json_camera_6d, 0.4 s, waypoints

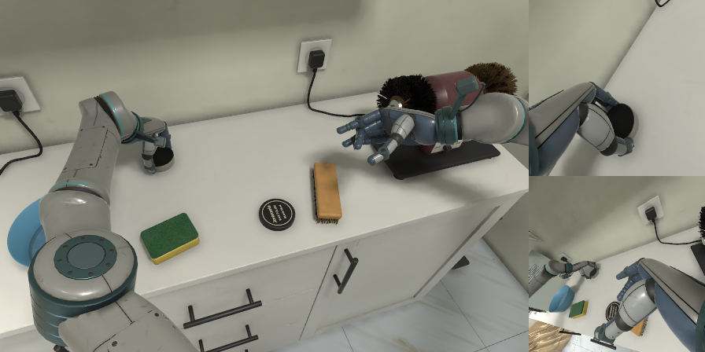R 166 -59 627, -87 50 -2, -31 -52 79, 69, tips 15 -10 122, 21 96 121, 5 51 115, -13 95 120, -28 102 98. L -244 -46 811, -4 66 75, -20 73 -66, 62, tips 16 -9 123, 21 -87 123, 4 -87 123, -12 -81 120, -28 -82 106. Camera 610, 5 -66 -75
{"right": {"position": [0.166, -0.059, 0.627], "rotation": [-0.390, -0.692, -0.607, -0.315, -0.519, 0.795], "gripper": 0.069, "thumb": [0.015, -0.010, 0.122], "index": [0.021, 0.096, 0.121], "middle": [0.005, 0.051, 0.115], "ring": [-0.013, 0.095, 0.120], "little": [-0.028, 0.102, 0.098]}, "left": {"position": [-0.244, -0.046, 0.811], "rotation": [0.978, 0.179, -0.103, -0.202, 0.727, -0.656], "gripper": 0.062, "thumb": [0.016, -0.009, 0.123], "index": [0.021, -0.087, 0.123], "middle": [0.004, -0.087, 0.123], "ring": [-0.012, -0.081, 0.120], "little": [-0.028, -0.082, 0.106]}}

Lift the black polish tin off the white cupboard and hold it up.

{"right": {"position": [0.163, -0.061, 0.625], "rotation": [-0.293, -0.768, -0.569, -0.307, -0.488, 0.817], "gripper": 0.063, "thumb": [0.015, -0.010, 0.122], "index": [0.021, 0.096, 0.121], "middle": [0.005, 0.040, 0.110], "ring": [-0.012, 0.092, 0.120], "little": [-0.028, 0.101, 0.098]}, "left": {"position": [-0.229, -0.064, 0.782], "rotation": [0.974, 0.178, -0.141, -0.227, 0.735, -0.639], "gripper": 0.047, "thumb": [0.018, -0.046, 0.113], "index": [0.020, -0.062, 0.121], "middle": [0.005, -0.071, 0.121], "ring": [-0.012, -0.076, 0.119], "little": [-0.028, -0.082, 0.107]}}
